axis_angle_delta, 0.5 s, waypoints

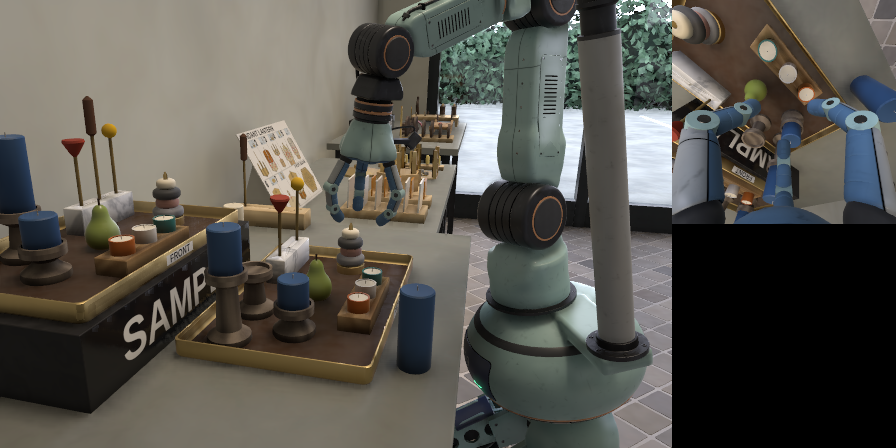R 280 92 190, 9 -7 -99, 5 100 -7, 60, tips 0 -38 146, 33 19 146, -33 19 146. Base. Camera 391 941 428, -8 -95 -29, -100 8 1

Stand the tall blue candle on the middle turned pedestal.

position: -6.3 16.1 -3.8; rotation: 0.61 0.79 0.03 7.2; thumb: 0.0 0.0 0.0; index: 0.0 0.0 0.0; middle: 0.0 0.0 0.0
